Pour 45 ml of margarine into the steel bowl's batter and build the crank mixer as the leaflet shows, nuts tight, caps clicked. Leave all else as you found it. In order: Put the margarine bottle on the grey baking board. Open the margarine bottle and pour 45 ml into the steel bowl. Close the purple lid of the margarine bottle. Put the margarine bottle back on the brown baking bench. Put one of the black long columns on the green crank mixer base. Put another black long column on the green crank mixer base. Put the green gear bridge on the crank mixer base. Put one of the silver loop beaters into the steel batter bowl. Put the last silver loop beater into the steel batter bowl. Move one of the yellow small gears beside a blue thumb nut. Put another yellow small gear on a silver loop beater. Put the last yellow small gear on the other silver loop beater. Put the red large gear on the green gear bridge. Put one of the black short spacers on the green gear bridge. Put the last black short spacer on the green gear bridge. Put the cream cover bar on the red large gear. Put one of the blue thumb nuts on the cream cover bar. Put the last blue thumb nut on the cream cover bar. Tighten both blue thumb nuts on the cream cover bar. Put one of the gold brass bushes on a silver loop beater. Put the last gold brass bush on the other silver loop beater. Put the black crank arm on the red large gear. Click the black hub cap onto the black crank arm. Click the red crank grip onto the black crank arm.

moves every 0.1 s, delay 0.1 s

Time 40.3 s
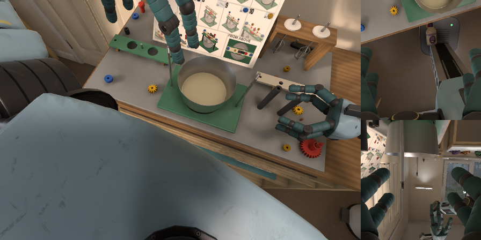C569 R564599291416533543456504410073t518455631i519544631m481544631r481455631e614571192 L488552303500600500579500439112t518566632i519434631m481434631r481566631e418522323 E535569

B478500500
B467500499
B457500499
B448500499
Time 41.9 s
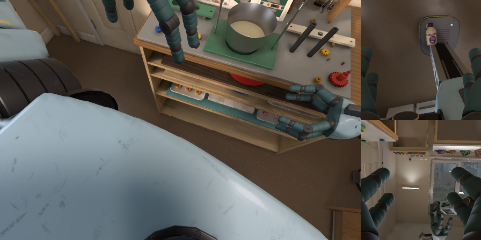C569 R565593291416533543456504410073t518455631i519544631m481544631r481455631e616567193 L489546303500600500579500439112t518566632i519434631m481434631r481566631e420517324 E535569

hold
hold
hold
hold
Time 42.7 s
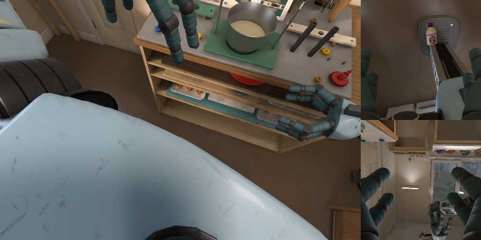C570 R566593292416533543456504410073t518455631i519544631m481544631r481455631e616566192 L489547304500600500579500439112t518566632i519434631m481434631r481566631e420517323 E535569

R499501499 L499501499
R499504498e500505500 L499504498e500505500
R499509499e500510500 L499509498e500509500
R499513499e500514501 L499513499e501514500
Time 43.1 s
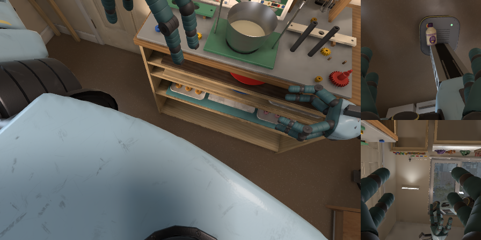C570 R566595291416533543456504410073t518455631i519544631m481544631r481455631e616567192 L489548304500600500579500439112t518566632i519434631m481434631r481566631e420518323 E535569

R500516500e500517501 L499516500e501517500
R500519499e500521500 L499520500e500521500
R499523499e500524500 L499523499e500524500
R499527499e500527501 L499527499e500526501
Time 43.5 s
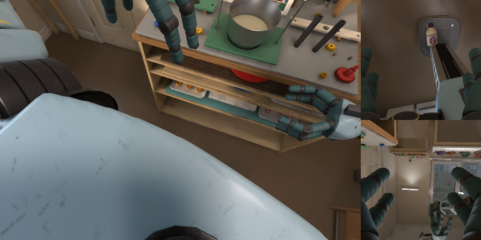C569 R565595291416533544455504411073t518455631i519544631m481544631r481455631e614568191 L489549304500600500579500438112t518566632i519434631m481434631r481566631e420519324 E535569

R499530499e499527501 L499530499e500527501
R500528499e500526501 L500528499e500526501
R499527499e500526501 L500527499e500526500
R499527499e500527501 L499527499e500527500
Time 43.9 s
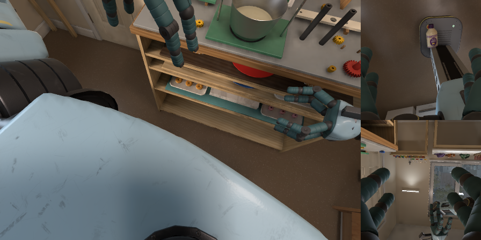C568 R566598296416533543456504410073t518455631i519544631m481544631r481455631e616570196 L490551309500600500579500439112t518566632i519434631m481434631r481566631e421521329 E535569

R499526499e500527501 L499526499e500527500
R500525500e500527501 L499525499e501526500
R500525500e500526501 L499525499e501526500
R500525499e500526501 L499525499e501526500
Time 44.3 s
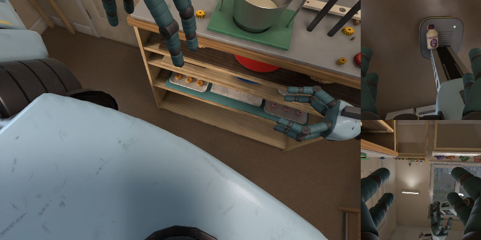C569 R563599294416533544455504411073t518455631i519544631m481544631r481455631e612571194 L487552307500600500578500438112t518566632i519434631m481434631r481566631e417521327 E535569

R499526499e500527500 L499526499e500526500
R499526499e500527500 L500527499e500526501
R499525499e500526501 L500526499e501525501
R499524499e500525501 L499524499e501525501
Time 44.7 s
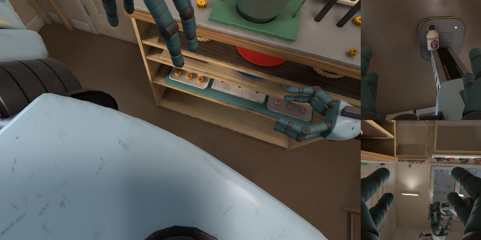C569 R562598290416533543455504411073t518455631i519544631m481544631r481455631e611570191 L486551303500600500579500439112t518566632i519434631m481434631r481566631e416521323 E535569

R500523499e500524501 L499523499e500524500
R500523499e500524501 L499523499e500524500
R500523499e500524501 L499523499e500524500
R499524500e500525501 L500523499e501524500
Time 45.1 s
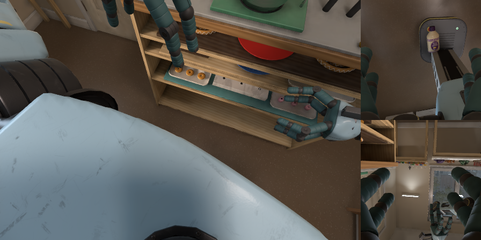C569 R565598294416533542456504410073t518455631i519544631m481544631r481455631e616569194 L489551306500600500579500439112t518566632i519434631m481434631r481566631e419520325 E535569

R499525500e500526501 L500525499e500525500
R499525500e500526501 L500525499e500526500
R500526499e500527500 L499526499e500527500
R500527499e500527500 L499527499e500527500
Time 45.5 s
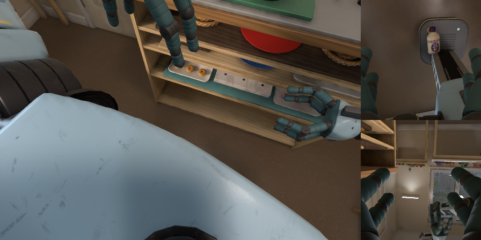C569 R565600293416533543456504411073t518455631i519544631m481544631r481455631e615570194 L489553306500600500579500439112t518566632i519434631m481434631r481566631e419521326 E535569

R499526499e500527500 L499526500e500527500
R499526499e500527500 L499526500e500527501
R499524499e500526500 L499525499e501526501
R500525499e500525501 L499525499e500525500
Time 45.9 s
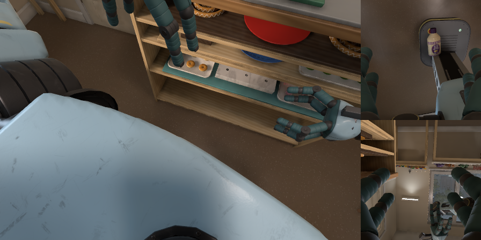C569 R564596292416533543456504410073t518455631i519544631m481544631r481455631e614567193 L487550304500600500579500439112t518566632i519434631m481434631r481566631e418518324 E535569

R500525500e500525501 L500525499e500525500
R500525500e500526501 L500525499e500525500
R499525500e500526501 L500525499e501525500
R499524499e500526500 L499524499e500525500
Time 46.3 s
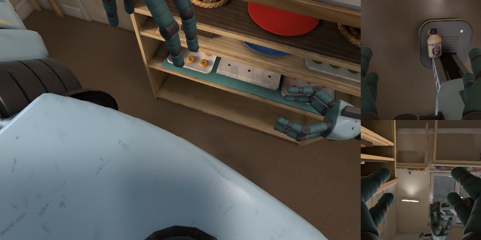C569 R562595291416533543455504411073t518455631i519544631m481544631r481455631e611567192 L485549304500600500579500438112t518566632i519434631m481434631r481566631e416518324 E535569

R499525499e500526500 L499525499e500526500
R500525499e500526500 L499525500e500526500
R500525499e500526500 L500525500e501526501
R500525499e500525500 L500525500e501525501
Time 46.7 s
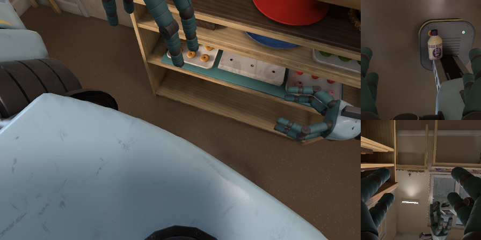C569 R567599292416533543456504410073t518455631i519544631m481544631r481455631e617570193 L491552305500600500579500439112t518566632i519434631m481434631r481566631e421521324 E535569

R499524500e500525501 L499525499e500525500
R499524500e500525501 L499524499e500525500
R499523500e500525501 L499524499e500525500
R500522499e500524500 L500522499e501524500
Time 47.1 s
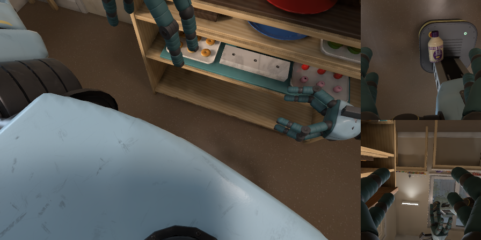C570 R570600295416533544455504411073t518455631i519544631m481544631r481455631e619573195 L493554308500600500579500438112t518566632i519434631m481434631r481566631e424523328 E535569

R500519499e501523500 L500520499e501523500
R500516499e501520500 L500516499e501519499
R499512499e500515500 L499512499e501514500
R499508499e500509500 L499508499e500508500
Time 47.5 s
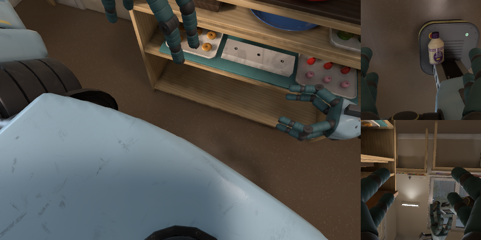C569 R564594292416533543455504411073t518455631i519544631m481544631r481455631e613567192 L488547305500600500579500438112t518566632i519434631m481434631r481566631e419518325 E535569

hold
hold
R500500500
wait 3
L500505501500505500500t500488499i500513500m500512500r500488500
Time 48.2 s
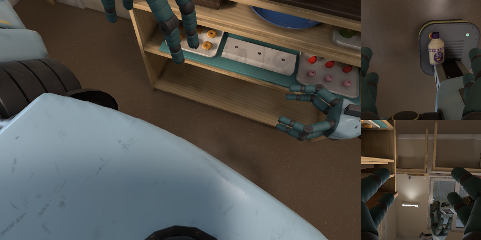C569 R567594294415533542457504410073t518455631i519544631m481544631r481455631e618567195 L490547305500600500580500440112t518566632i519434631m481434631r481566631e420518324 E535569

L500511503500511500500
L501517505500516500500t500490499i500512500m500511500r500489500
L501520506500520500500t500489500i500511500m500511500r500489500
L501522506500522500500t500493500i500510500m500511500r500489500
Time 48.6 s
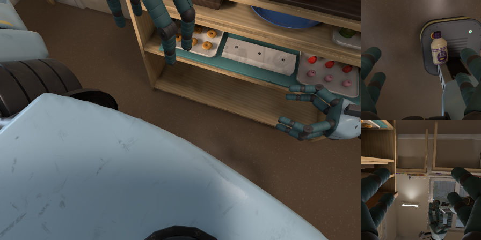C569 R567594294415533542457504410073t518455631i519544631m481544631r481455631e618567195 L490553307500600500568500427088t518552631i519448631m481447631r481553631e420521325 E535569

L501522506500522499500i500505500m500504500r500496500
L501522506500522499500t500496500i500504500m500504500r500496500
L501522506501522499500t500495500i500507500m500507500r500493500
L501523507501522500500t500478498i500533495m500533495r500467495
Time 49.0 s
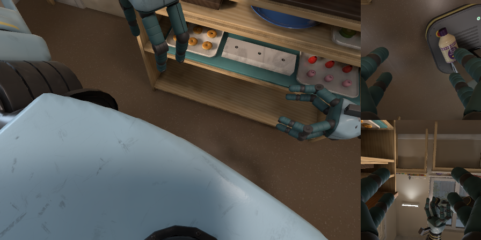C569 R567594294415533542457504410073t518455631i519544631m481544631r481455631e618567195 L491560309500600499548500413075t518546631i519454631m481453631r481547631e419525327 E535569

L501523507500522500500t500492500i500511500m500511500r500489500
L501523506500522500500t500505500i500493500m500494500r500506500
L501522506500522500500m500484501r500516501
L501522506501522499500
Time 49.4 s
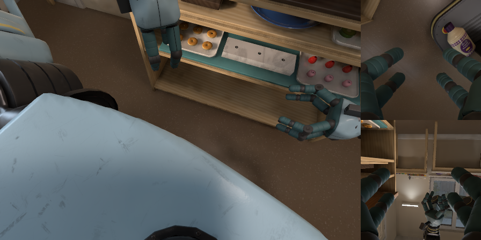C569 R567594294415533542457504410073t518455631i519544631m481544631r481455631e618567195 L491569312500600500519500402064t518541631i519461631m481461632r481539632e418530328 E535569

L501522506500522499500
L501522506500522500500
L501522507500522500500
L501522507501522500500e498505500
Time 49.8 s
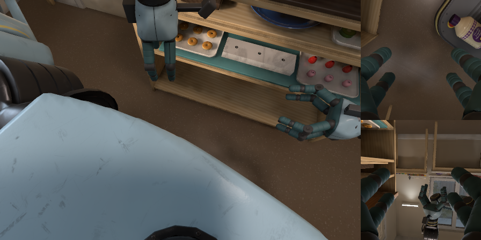C569 R567594294415533542457504410073t518455631i519544631m481544631r481455631e618567195 L492576314500600499495499400071t518544631i519457631m481457631r481543631e418533328 E535569

L501522507501523499500
L501522506501523499500
L501522506500522500500
L501523505500522500500
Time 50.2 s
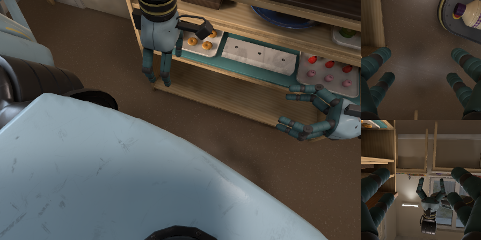C569 R567594294415533542457504410073t518455631i519544631m481544631r481455631e618567195 L492585317500600500467500406071t518544631i519456631m481456631r481544631e417536328 E535569

L502523505499522499500
L502524503498522499500
L503524502498522498500
L504524500497522498500
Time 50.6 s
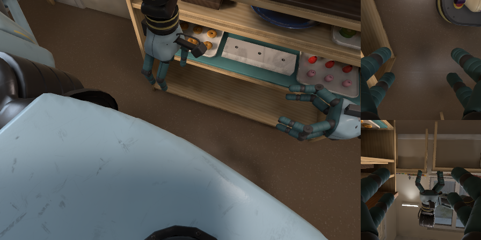C569 R567594294415533542457504410073t518455631i519544631m481544631r481455631e618567195 L493593319500600498442498418071t518544631i519456631m481456631r481544631e417539329 E535569

L504525499496521498500
L504525497495521498500
L504524496495520498500
L504517497496514498500
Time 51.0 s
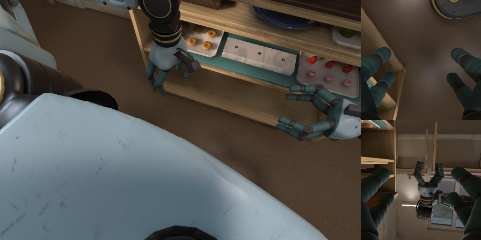C569 R567594294415533542457504410073t518455631i519544631m481544631r481455631e618567195 L495604318501600491421496439071t518544631i519456631m481456631r481544631e419542330 E535569

L502508498
hold
hold
hold
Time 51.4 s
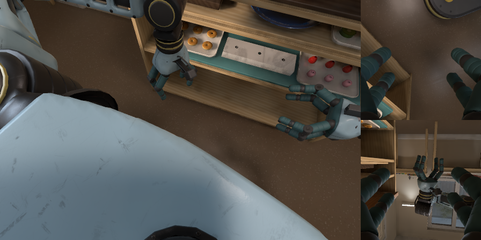C569 R567594294415533542457504410073t518455631i519544631m481544631r481455631e618567195 L496606317502599489417495444071t518544631i519456631m481456631r481544631e419542331 E535569

hold
L500499500
hold
hold
L500500500
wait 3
L502509497498507500500
L504518495495515499500
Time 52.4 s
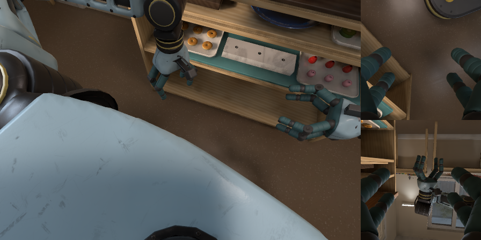C569 R567594294415533542457504410073t518455631i519544631m481544631r481455631e618567195 L496606318502599489417495444071t518544631i519456631m481456631r481544631e420543331 E535569

L506525494493520498500e511504507
L506526494493521498500e513503508
L506527494493521498500
L506527494493521498500
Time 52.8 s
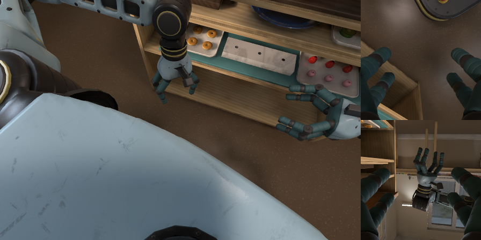C569 R567594294415533542457504410073t518455631i519544631m481544631r481455631e618567195 L498615315500598481406493466071t518544631i519456631m481456631r481544631e425544334 E535569

L507527494493521497500
L506526494493520497500
L506526494493520497500
L506527493492520498500
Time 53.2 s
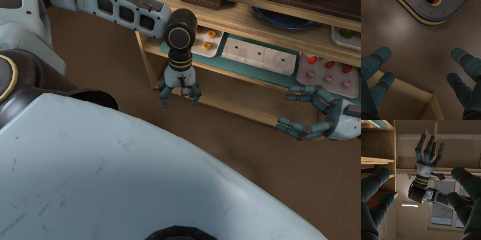C569 R567595294415533542457504410073t518455631i519544631m481544631r481455631e618567195 L500625313496596472401494492071t518544631i519456631m481456631r481544631e431548337 E535569

L507527493492520498500
L506528492492520498500
L505529490490519499500e528513506
L504530487489517500500
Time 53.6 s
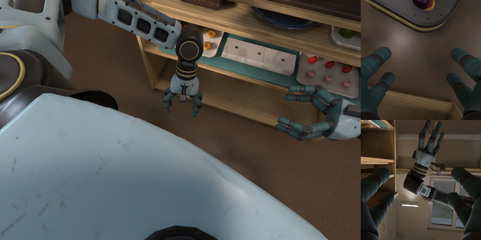C569 R566595294416533542457504410073t518455631i519544631m481544631r481455631e618567195 L502635311490593464402496518071t518544631i519456631m481456631r481544631e440553339 E535569

L503531485487514502500
L502531483486511503500
L500531481485508505500
L498530480484506506500
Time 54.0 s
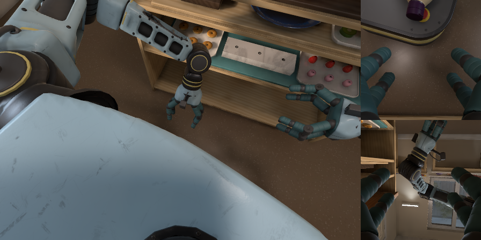C569 R566594294415533542457504410073t518455631i519544631m481544631r481455631e618567195 L503647304479583449407498536071t518544631i519456631m481456631r481544631e450561340 E535569

L498529479484504506500
L498528479485503507500
L498528479485503507500
L497528479485504507500
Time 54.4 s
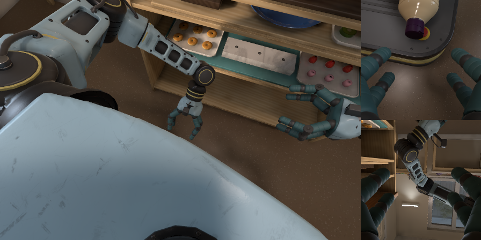C569 R566594294416533542457504410073t518455631i519544631m481544631r481455631e618567195 L503656297470571437409498541071t518544631i519456631m481456631r481544631e459572336 E535569

L497528479485504507500
L498528480485504507500
L498529480485503507500
L498528479485503507500
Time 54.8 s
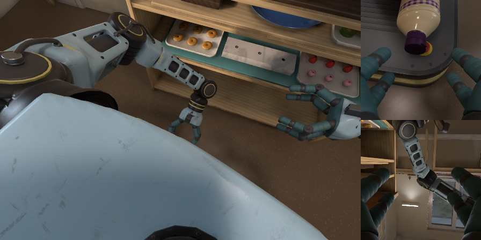C569 R566594294416533542457504410073t518455631i519544631m481544631r481455631e618567195 L502667289460552424411499546071t518544631i519456631m481456631r481544631e469585328 E535569

L497525481487503506500
L498521485490502505500
L499513491494501502500
hold
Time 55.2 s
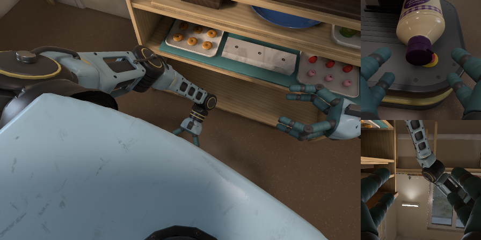C569 R566594294415533542457504410073t518455631i519544631m481544631r481455631e618567195 L501674283455538419412500548071t518544631i519456631m481456631r481544631e478595316 E535569

hold
L499500500
hold
hold
